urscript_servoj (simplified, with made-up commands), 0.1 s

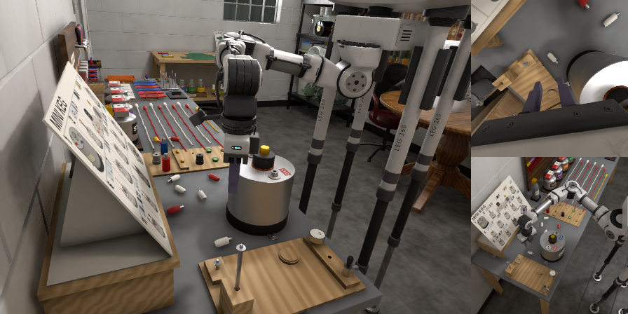R joints 39 99 -90 99 99 -88 97, 749 96 186, 0 1 -100, -61 -79 -1, 30. Torso joints 657. Base. Camera 1103 533 518, -57 -70 -43, -80 60 7
servoj([0.6888, 1.7328, -1.5752, 1.7327, 1.7318, -1.5338, 1.7013])
rq_move(185)
set_torso([0.657])
set_base([0.000, 0.000, 0.0000])

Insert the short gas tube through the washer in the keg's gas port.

servoj([0.5757, 1.6806, -1.6389, 1.5895, 1.6770, -1.4883, 1.5009])
set_base([0.000, 0.000, 0.0001])
